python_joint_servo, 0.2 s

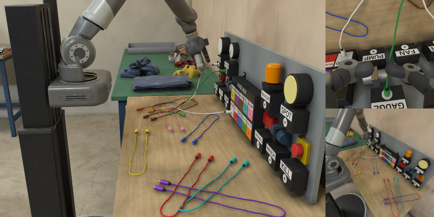R joints -15 34 29 98 -53 48 -26, 597 347 217, 32 3 -95, 18 98 9, 16, tips 0 -21 158, 30 124 157, 0 19 160, -30 124 157. Torso joints 797. Base. Camera 294 -1254 573, 6 95 -32, 100 -7 -1
arm.servo_j([-0.267, 0.586, 0.500, 1.717, -0.919, 0.846, -0.449])
arm.gripper.move(0.016)
arm.move_thumb(0.000, -0.021, 0.158)
arm.move_index(0.030, 0.124, 0.157)
arm.move_middle(0.000, 0.019, 0.160)
arm.move_ring(-0.030, 0.124, 0.157)
torso.move(0.797)
base.move(0.000, 0.000, 0.000)

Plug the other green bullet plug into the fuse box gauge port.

arm.servo_j([-0.367, 0.591, 0.436, 1.783, -0.991, 0.864, -0.136])
arm.move_index(0.030, 0.125, 0.157)
arm.move_ring(-0.030, 0.125, 0.157)
